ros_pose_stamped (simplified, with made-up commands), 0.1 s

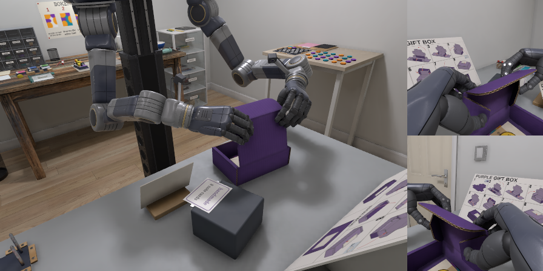R 593 -57 147, 18 71 -68, 85 24 47, 26, tips 15 27 124, 21 70 126, 4 66 125, -12 62 121, -27 64 109. L 605 62 147, 2 -73 -68, -81 39 -44, 30, tips 15 -24 125, 21 -72 126, 4 -68 126, -12 -63 122, -28 -65 110. Base. Camera 1013 -469 473, -71 50 -50, 59 80 -5
right_pose: {position: {x: 0.5925, y: -0.0575, z: 0.1475}, orientation: {x: -0.486, y: -0.778, z: -0.379, w: 0.120}}
right_gripper: {position: 0.0260}
right_thumb: {thumb_x: 0.0152, thumb_y: 0.0272, thumb_z: 0.1245}
right_index: {index_x: 0.0214, index_y: 0.0700, index_z: 0.1259}
right_middle: {middle_x: 0.0040, middle_y: 0.0665, middle_z: 0.1249}
right_ring: {ring_x: -0.0124, ring_y: 0.0621, ring_z: 0.1213}
right_little: {little_x: -0.0270, little_y: 0.0643, little_z: 0.1088}
left_pose: {position: {x: 0.6053, y: 0.0616, z: 0.1471}, orientation: {x: 0.419, y: -0.815, z: 0.361, w: 0.174}}
left_gripper: {position: 0.0302}
left_thumb: {thumb_x: 0.0147, thumb_y: -0.0245, thumb_z: 0.1245}
left_index: {index_x: 0.0208, index_y: -0.0717, index_z: 0.1260}
left_middle: {middle_x: 0.0035, middle_y: -0.0676, middle_z: 0.1256}
left_ring: {ring_x: -0.0124, ring_y: -0.0631, ring_z: 0.1216}
left_little: {little_x: -0.0276, little_y: -0.0647, little_z: 0.1097}
base: {forward: 0.0000, left: 0.0000, turn_left: 0.000}

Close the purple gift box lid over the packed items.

right_pose: {position: {x: 0.5818, y: -0.0563, z: 0.1403}, orientation: {x: -0.459, y: -0.785, z: -0.404, w: 0.099}}
right_gripper: {position: 0.0267}
right_thumb: {thumb_x: 0.0151, thumb_y: 0.0263, thumb_z: 0.1244}
right_index: {index_x: 0.0215, index_y: 0.0687, index_z: 0.1259}
right_middle: {middle_x: 0.0040, middle_y: 0.0674, middle_z: 0.1249}
right_ring: {ring_x: -0.0124, ring_y: 0.0631, ring_z: 0.1213}
right_little: {little_x: -0.0270, little_y: 0.0652, little_z: 0.1088}
left_pose: {position: {x: 0.5941, y: 0.0629, z: 0.1399}, orientation: {x: 0.396, y: -0.816, z: 0.390, w: 0.159}}
left_gripper: {position: 0.0283}
left_thumb: {thumb_x: 0.0148, thumb_y: -0.0248, thumb_z: 0.1244}
left_index: {index_x: 0.0208, index_y: -0.0691, index_z: 0.1260}
left_middle: {middle_x: 0.0036, middle_y: -0.0677, middle_z: 0.1256}
left_little: {little_x: -0.0275, little_y: -0.0648, little_z: 0.1096}
base: {forward: 0.0000, left: -0.0001, turn_left: 0.000}
